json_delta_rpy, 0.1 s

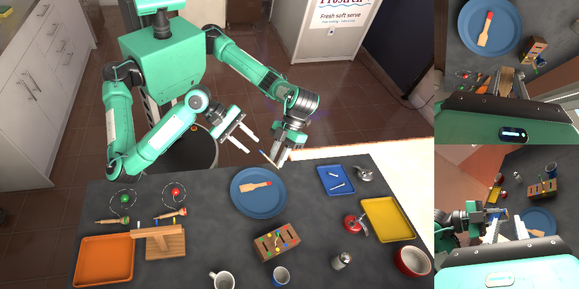R 693 -104 291, 76 35 -55, 3 -86 -51, 34. L 757 -34 209, 18 -54 -82, 95 -12 28, 29. Camera 992 -497 896, -47 41 -78, 64 76 1

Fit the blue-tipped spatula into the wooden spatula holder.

{"right": {"position": {"x": 5.0, "y": 4.1, "z": -4.2}, "rotation": {"roll": -0.1, "pitch": -0.6, "yaw": 0.0}}, "left": {"grip": 0.00}}
